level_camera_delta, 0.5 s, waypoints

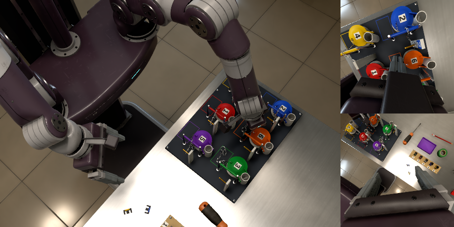R -176 820 241, 43 90 -1, 4 -3 -100, 94. L 198 1057 433, 22 96 17, 36 9 -93, 3. Base. Camera 1121, -6 92 40, 100 6 0

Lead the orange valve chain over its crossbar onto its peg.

R500500500500500500500 L507463479481564512497 B500500500
